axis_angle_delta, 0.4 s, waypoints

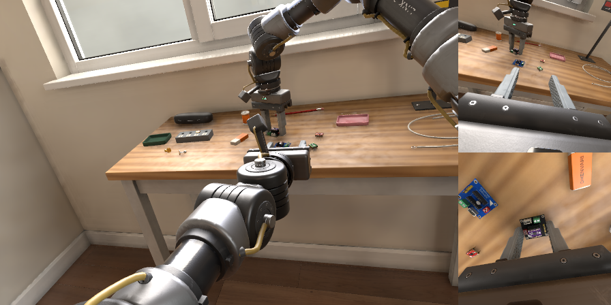R 477 -609 12, 0 0 -100, 88 -47 0, 43. L 394 -332 93, 0 -98 -17, -100 0 0, 56. Camera 276 243 386, 35 -83 -43, -93 -29 -20

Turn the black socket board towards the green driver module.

right position: 0.0 -0.1 0.3; rotation: 0.74 -0.52 -0.43 0.1; gripper: 3.1
left position: 0.0 0.0 0.0
